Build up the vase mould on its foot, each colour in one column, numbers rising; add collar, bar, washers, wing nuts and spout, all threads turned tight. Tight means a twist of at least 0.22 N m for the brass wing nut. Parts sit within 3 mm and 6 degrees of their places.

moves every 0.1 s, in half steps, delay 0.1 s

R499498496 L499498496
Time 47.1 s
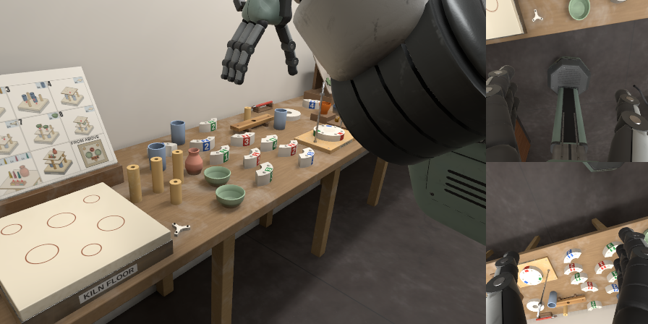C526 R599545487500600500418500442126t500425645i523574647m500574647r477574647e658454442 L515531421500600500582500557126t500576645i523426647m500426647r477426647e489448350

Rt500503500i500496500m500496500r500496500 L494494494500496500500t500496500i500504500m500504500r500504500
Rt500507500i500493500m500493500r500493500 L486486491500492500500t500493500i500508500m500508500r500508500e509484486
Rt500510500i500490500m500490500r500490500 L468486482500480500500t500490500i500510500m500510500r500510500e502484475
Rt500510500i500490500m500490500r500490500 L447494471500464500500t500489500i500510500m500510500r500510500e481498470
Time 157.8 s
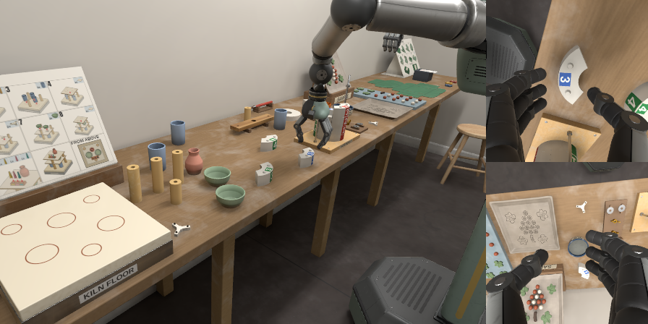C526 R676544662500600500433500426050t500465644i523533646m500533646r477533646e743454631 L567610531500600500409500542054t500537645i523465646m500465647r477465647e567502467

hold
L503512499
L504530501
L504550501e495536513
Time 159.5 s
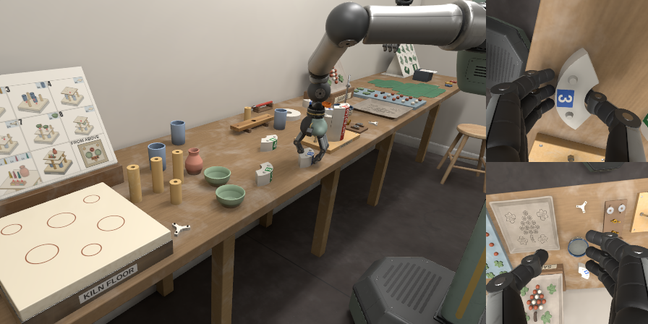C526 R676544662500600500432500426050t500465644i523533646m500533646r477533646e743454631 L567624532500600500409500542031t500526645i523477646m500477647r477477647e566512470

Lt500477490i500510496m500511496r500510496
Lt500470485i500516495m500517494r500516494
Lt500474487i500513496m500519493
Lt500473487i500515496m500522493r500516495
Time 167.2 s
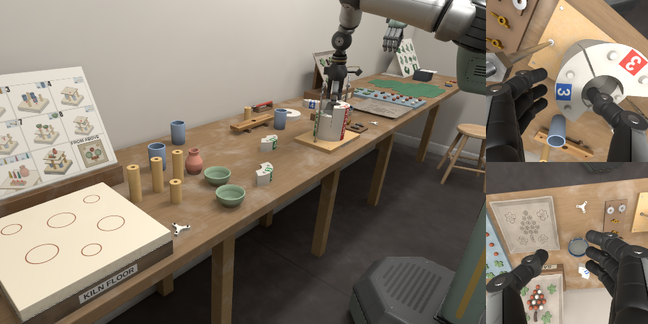C526 R676545663500600499432500426050t500465644i523533646m500533646r477533646e743454631 L601589601504600503477504403053t500536645i523466647m500465646r477466647e585493531

L491396484500508500500e506436477
L484398473500512500500e507432468
L470404458500520500500e506426458
L460416444498526499500e500434445
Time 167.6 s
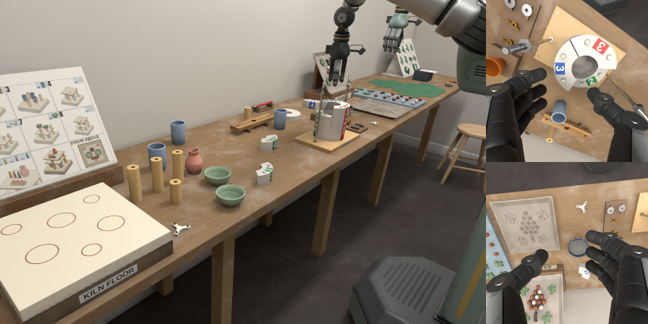C526 R677545663500600499432500426050t500465644i523533646m500533646r477533646e743454631 L598567598503600503470504405054t500537645i523465647m500465646r477465647e586478525

L453440428498534499500e488454437
L446462419498540499500e482470430
L439480413500542500500e479480427
L438496410499542502500e480488429
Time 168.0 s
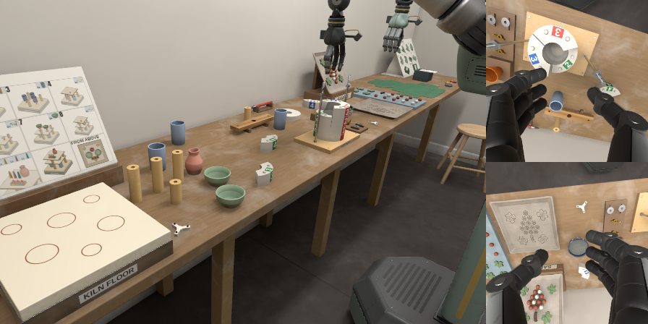C526 R677545663500600499433500426050t500465644i523533646m500533646r477533646e743454631 L587556582504600501445503416054t500537645i523465647m500465646r477465647e584467510

L440508411499544502500
L442514412499544502500
L440518411497544501500
L438520410497544501500
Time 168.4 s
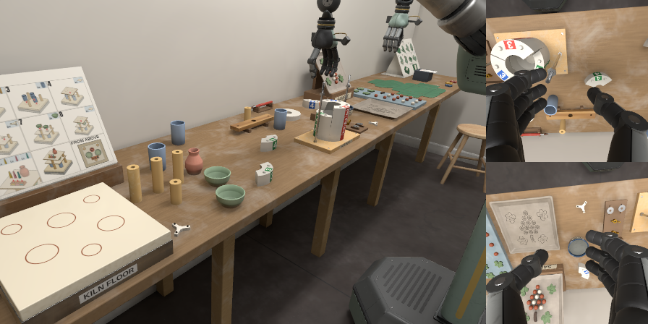C526 R676545662500600499432500426050t500465644i523533646m500533646r477533646e743454631 L575557565503600501424503436054t500537645i523465647m500465646r477465647e579465492

L438520410499544502500
L442518412500544500500
L443518410500544500500
L443518410499544502500
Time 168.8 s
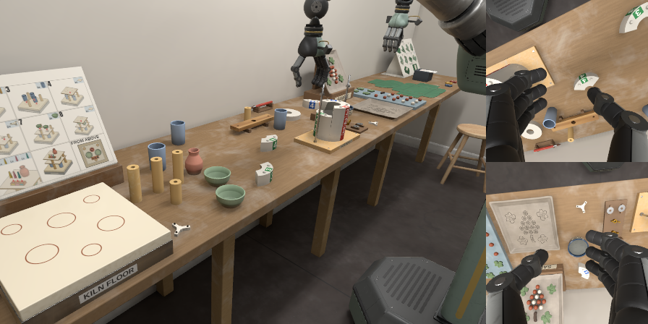C526 R676545662500600499432500426050t500465644i523533646m500533646r477533646e743454631 L560562543503600500405502468054t500537645i523465647m500465646r477465647e576468477

L442518412499544502500
L440520411499546502500
L441522414499544502500e493542442
L441528414499544502500
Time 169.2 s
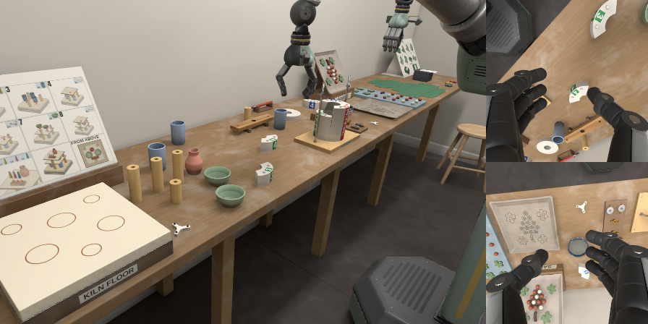C526 R676544662500600500432500426050t500465644i523533646m500533646r477533646e743454631 L548566527502600499400502497054t500537645i523465647m500465646r477465647e576472462

L443538414500542500500e494550451
L447544420502540501500e496548458
L454558427500538500500e495552465
L459570435499534502500e492560474
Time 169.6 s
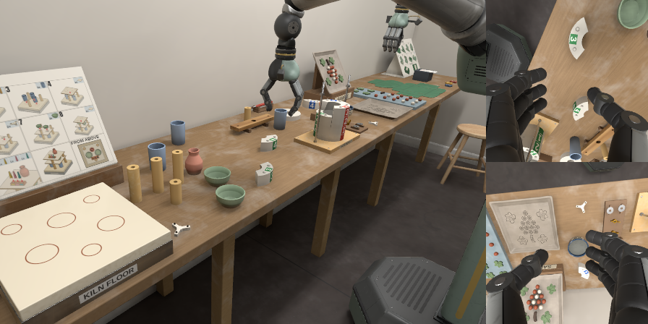C526 R676544662500600500432500426050t500465644i523533646m500533646r477533646e743454631 L534576507501600500405501532054t500537645i523465647m500465646r477465647e575483450

L466582446499528502500e491562482
L473590457499522502500e490564492
L483592471502516501500e491554501
L492592480502510501500e491548507
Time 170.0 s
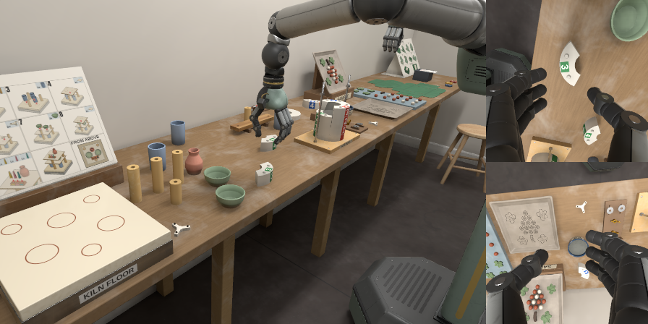C526 R676544662500600500432500426050t500465644i523533646m500533646r477533646e743454631 L526595496501600500413501550054t500537645i523465647m500465646r477465647e573497446

L497570490e492536512
L501544496e494524511
L502520501e497516503
hold
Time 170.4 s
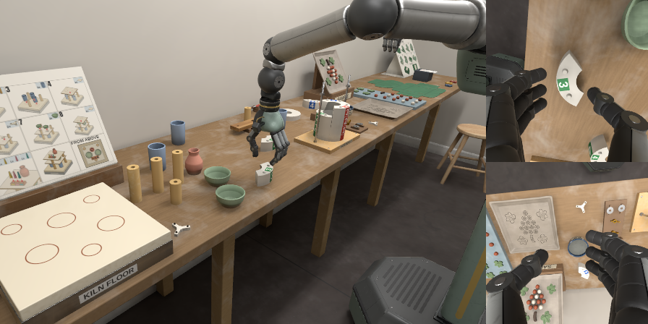C526 R676544662500600500433500426050t500465644i523533646m500533646r477533646e743454631 L525609494501600500415500552054t500537645i523465647m500465646r477465647e572505447

hold
hold
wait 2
L504498501
L506498502
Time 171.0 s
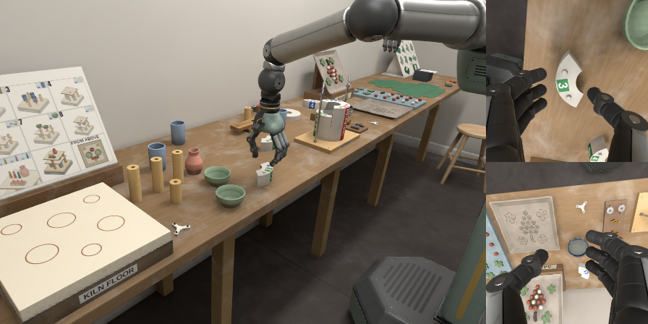C526 R676544662500600500432500426050t500465644i523533646m500533646r477533646e743454631 L525610494500600500415500552054t500537645i523465647m500465646r477465647e572506446

L506496502
hold
hold
hold
L504512499
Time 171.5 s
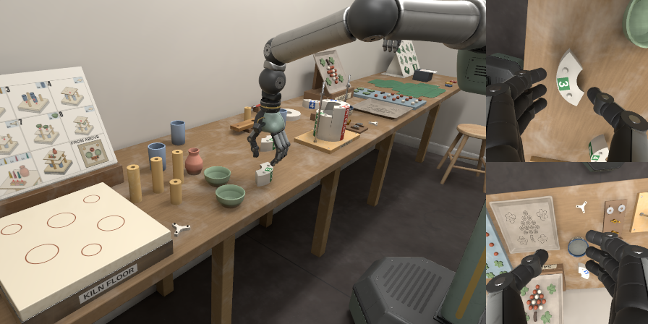C526 R676544662500600500432500426050t500465644i523533646m500533646r477533646e743454631 L525609495500600500415500552054t500537645i523465647m500465646r477465647e572506446

L508530501
L509550499e495528513
L506562500e492536516
L504552499e494524517
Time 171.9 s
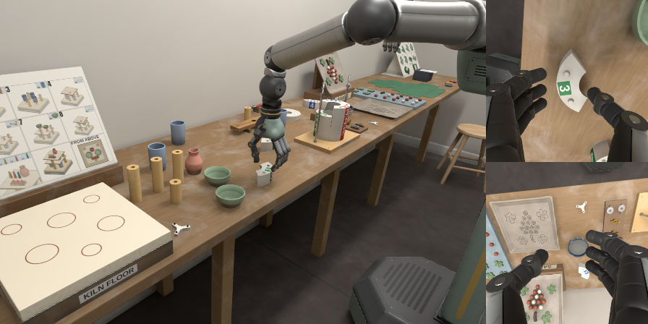C526 R676544662500600500433500426050t500465644i523533646m500533646r477533646e743454631 L526614495500600500415500552054t500537645i523465647m500465646r477465647e571509448

L503532499e495510515
L503514499e494506511
Le496506505
hold
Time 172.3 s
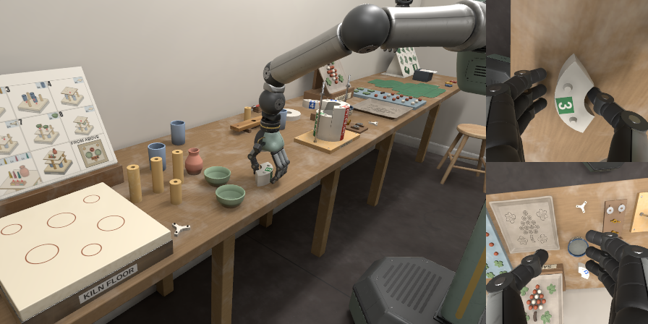C526 R676544662500600500433500426050t500465644i523533646m500533646r477533646e743454631 L527625495501600500415500552054t500537645i523465647m500465646r477465647e570512450

Lt500498500i500502500m500502500r500502500
L502498501t500495500i500505500m500505500r500505500
Lt500491500i500509500m500508500r500509500
Lt500489500i500511500m500511500r500511500
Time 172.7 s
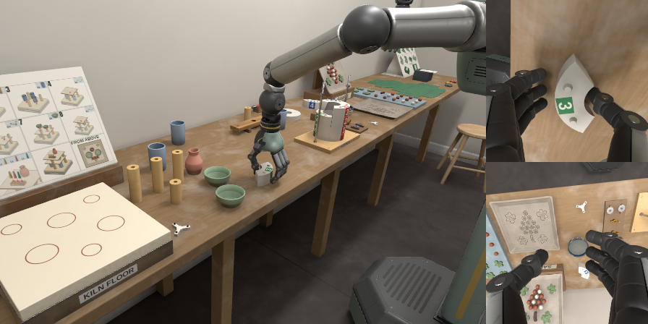C526 R676544662500600500432500426050t500465644i523533646m500533646r477533646e743454631 L527625495500600500415500552051t500535645i523467647m500466646r477467647e570513450

Lt500488500i500512500m500512500r500512500
Lt500496500i500502500m500502500r500502500
Lt500486496i500507498m500506498r500507498
Lt500477490i500511496m500511496r500511496
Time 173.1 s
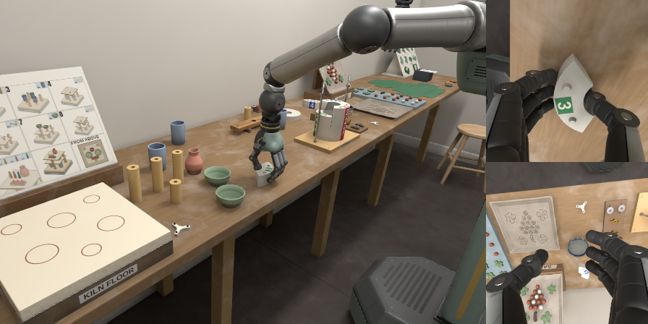C526 R676544662500600500432500426050t500465644i523533646m500533646r477533646e743454631 L526625495500600500415500552030t500525645i523478647m500477647r477478647e570513450

Lt500471486i500515495m500515495r500515495
Lt500476488m500517495
Lt500476489i500515495m500519494r500514495
hold
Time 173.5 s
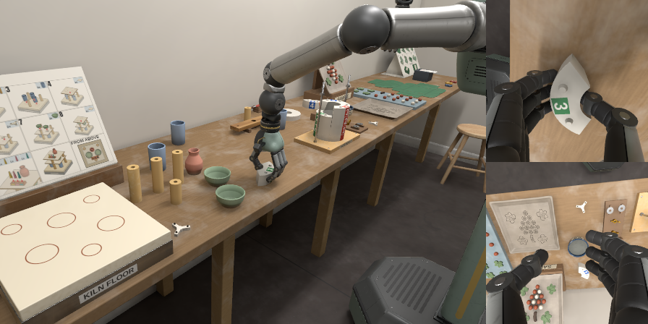C526 R676544662500600500432500426050t500465644i523533646m500533646r477533646e743454631 L526625495500600500415500552025t500520643i523480646m500477646r477481646e570513450

hold
L502480501
L504460501500502500500
L506432506500506500500
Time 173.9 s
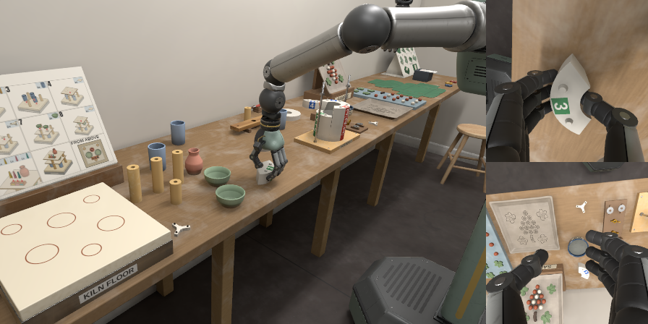C526 R676544662500600500432500426050t500465644i523533646m500533646r477533646e743454631 L526622495500600500415500552025t500520643i523480646m500477646r477481646e570512449

L511410512500510500500
L517398525500518500500
L523400536498526499500t500477490m500518494
L529406544499532497500
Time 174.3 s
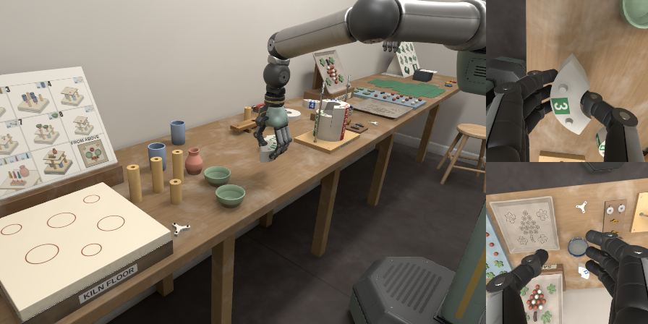C526 R676544662500600500432500426050t500465644i523533646m500533646r477533646e743454631 L528606498500600501419500559025t500520643i523481646m500477646r477481646e572507445

L534410554499538497500e493460525
L538418560499546497500e492444542
L543426566499550497500e493438550
L545436566497550497500i500513496r500513496e494444553
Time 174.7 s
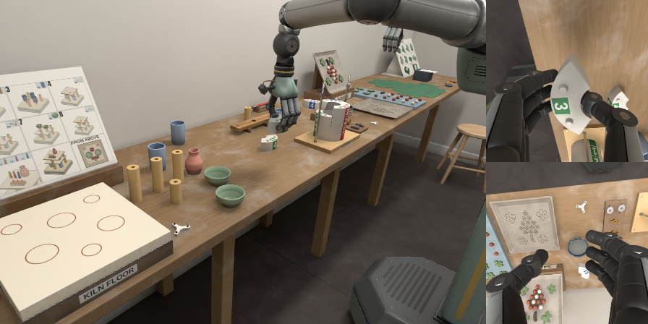C526 R676544662500600500432500426050t500465644i523533646m500533646r477533646e743454631 L535587509501600499440501580025t500520643i523481646m500477646r477481645e571497449

L546442569498552499500e495450557
L546450569498552499500t500478491e500446559
L544454568499552497500e503448563
L546452569499552497500e507446566
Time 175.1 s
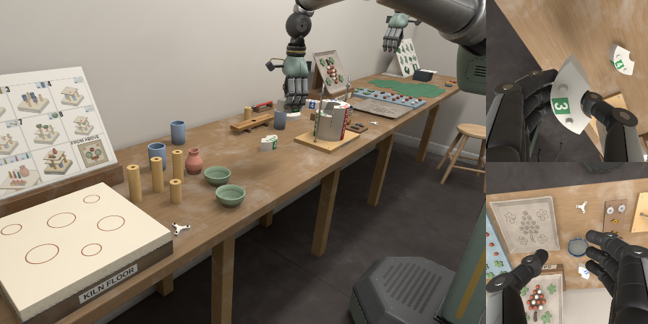C526 R676545662500600500432500426050t500465644i523533646m500533646r477533646e743454631 L546573526501600497480503598025t500520643i523481646m500477646r477481646e571486460

L544452568498552499500e512444568
L546452569498552499500t500478491i500512496m500516495r500512496e515450567
L546452567498552499500t500479491r500511496e515460565
L544452568500552500500t500479492e518464564
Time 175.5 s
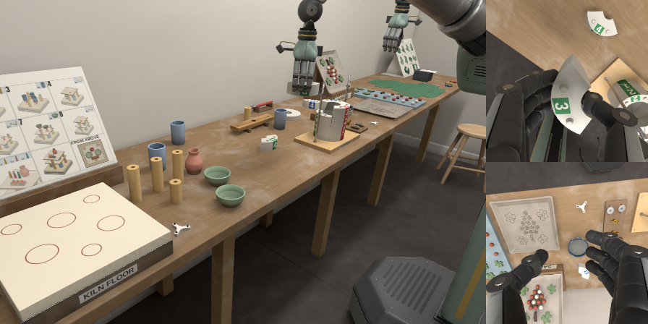C526 R676545662500600500432500426050t500465644i523533646m500533646r477533646e743454631 L556563541499600495520505598025t500520644i523481646m500477646r477481646e573474474

L544454568500552500500e527454567
L546452569498552499500e539446571
L545452565498550499500e538454566
L545454565500550500500
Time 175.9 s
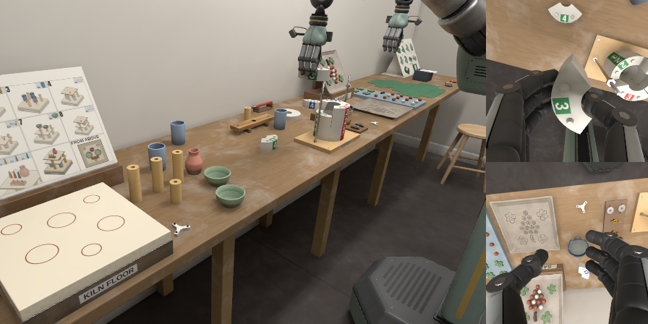C526 R676545662500600500432500426050t500465644i523533646m500533646r477533646e743454631 L565553556497600494557507582025t500521644i523481646m500478646r477481646e580463488

L545456566500552500500
L545462566499552502500t500480492i500511496m500515495
L545472566499552502500
L543490564500552500500t500481492r500510496
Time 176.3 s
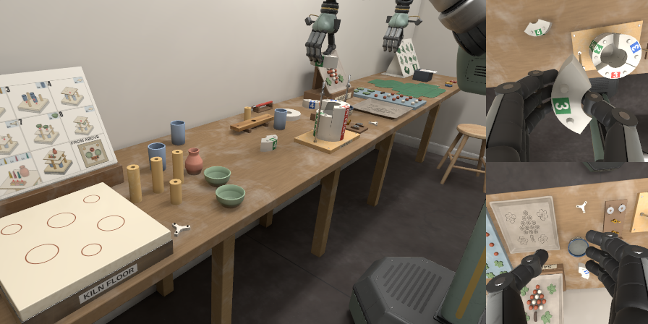C526 R676545662500600500433500426050t500465644i523533646m500533646r477533646e743454631 L575545571493600495584509553026t500521644i523481646m500478646r477481646e588456501

L543510564500552500500
L540542556499546502500i500510497
L532572547499538502500
L521590531502526501500
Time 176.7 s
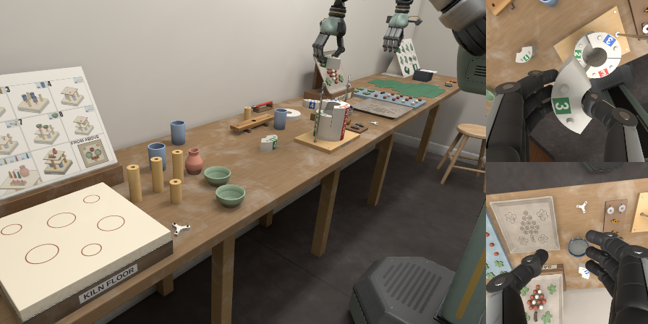C526 R677545663500600500432500426050t500465644i523533646m500533646r477533646e743454631 L584550585491599496598510519026t500521644i523481646m500478646r477481646e594456514

L514600515502516501500
L506600502
L503592497
L501570496
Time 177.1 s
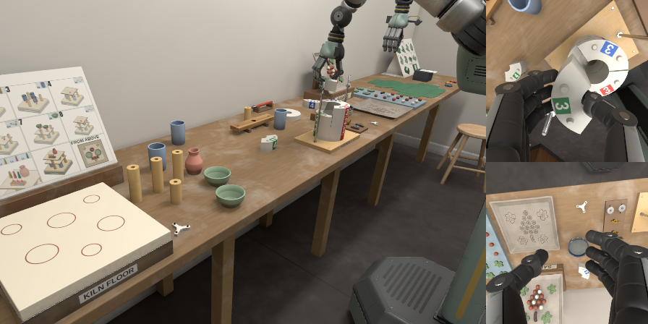C526 R676545663500600500433500426050t500465644i523533646m500533646r477533646e743454631 L586572589490599498599510509026t500521644i523481646m500478646r477481645e591467522

L501544496
L501518496
L501504496
hold
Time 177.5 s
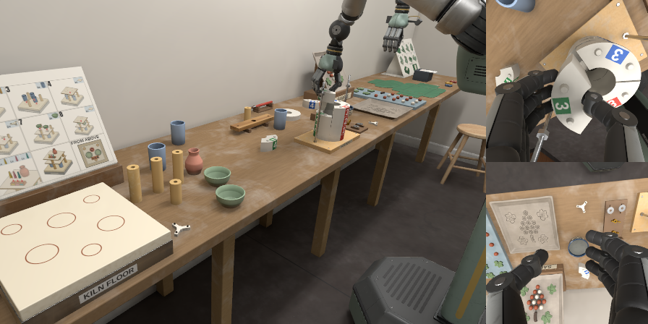C526 R677545663500600500432500426050t500465644i523533646m500533646r477533646e743454631 L586581589490599498599510510026t500521644i523481646m500478646r477481645e589473525

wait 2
L499496497500502500500
L498502495501502498500
L496512492500500494500
L496528492499498491500
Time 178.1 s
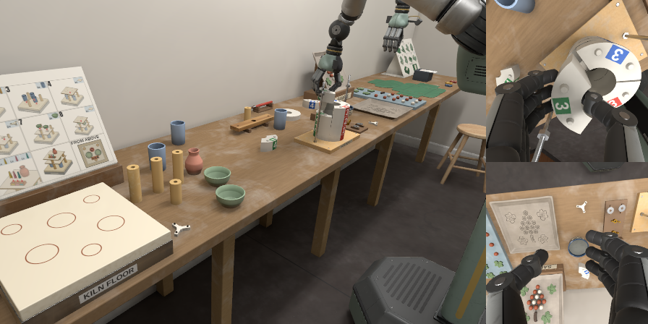C526 R677545663500600500432500426050t500465644i523533646m500533646r477533646e743454631 L586581589490599498599510509026t500521644i523481646m500478646r477481645e588474525

L499546496500500494500
L501550498
L504538499
L506524500
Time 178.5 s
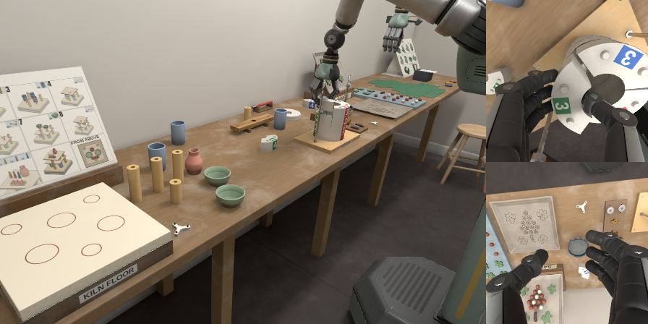C526 R676545663500600500433500426050t500465644i523533646m500533646r477533646e743454631 L586590589495600498599505509026t500521644i523481646m500478646r477481645e586480526

L503516497
L501510496
L499504496
hold
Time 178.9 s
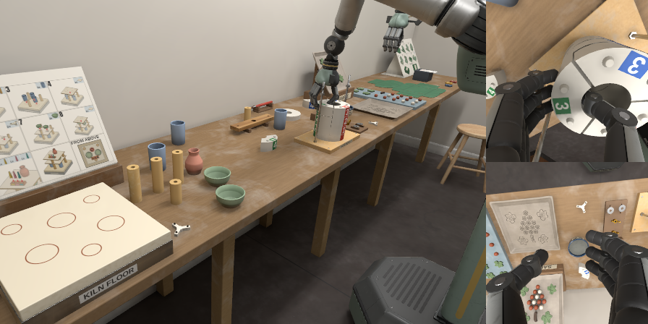C526 R677545663500600500432500426050t500465644i523533646m500533646r477533646e743454631 L586595589495600498599506509026t500521644i523481646m500478646r477481645e586483527

hold
hold
hold
hold
hold
